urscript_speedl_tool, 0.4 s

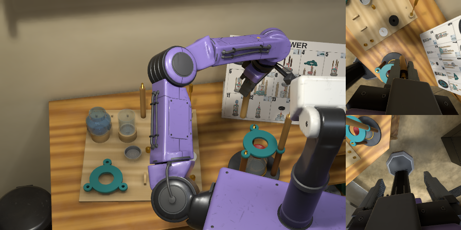R 444 969 778, 0 100 0, 96 0 -28, 94. L 243 1072 1083, -20 97 17, 65 0 76, 19. Base. Camera 1377, 2 74 67, 100 -2 0

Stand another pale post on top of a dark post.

speedl(in_tool([0.000, 0.000, 0.000, 0.00, 0.00, 0.00]), a=5) # right
rq_move(0) # right
speedl(in_tool([-0.044, 0.008, -0.037, 0.04, 0.01, -0.13]), a=5) # left
rq_move(231) # left
set_base([0.000, 0.000, 0.000])
